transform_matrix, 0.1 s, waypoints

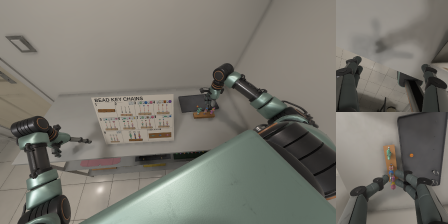R 415 -468 930, 0 0 -100, 90 -44 0, 12, tips 0 -15 145, 12 14 146, -12 14 146. L 522 340 876, 0 0 -100, 0 -100 0, 126, tips 0 75 145, 12 -74 147, -12 -74 147. Base. Camera 119 -33 1486, 52 -26 -81, -44 -90 0
right matrix: 0.442 0.897 -0.002 0.415 0.897 -0.442 -0.001 -0.468 -0.002 -0.002 -1.000 0.930; gripper: 0.012; thumb: 0.000 -0.015 0.145; index: 0.012 0.014 0.146; middle: -0.012 0.014 0.146
left matrix: 1.000 0.000 -0.002 0.522 0.000 -1.000 0.001 0.340 -0.002 -0.001 -1.000 0.876; gripper: 0.126; thumb: 0.000 0.075 0.145; index: 0.012 -0.074 0.147; middle: -0.012 -0.074 0.147
base: 0.000 0.000 0.000

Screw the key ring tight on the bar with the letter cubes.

right matrix: -0.264 0.965 -0.001 0.414 0.964 0.264 0.006 -0.466 0.006 0.001 -1.000 0.948; gripper: 0.013; thumb: 0.000 -0.016 0.145; middle: -0.012 0.013 0.146
left matrix: 1.000 0.000 -0.001 0.522 0.000 -1.000 0.001 0.340 -0.001 -0.001 -1.000 0.876
base: 0.000 0.000 0.001
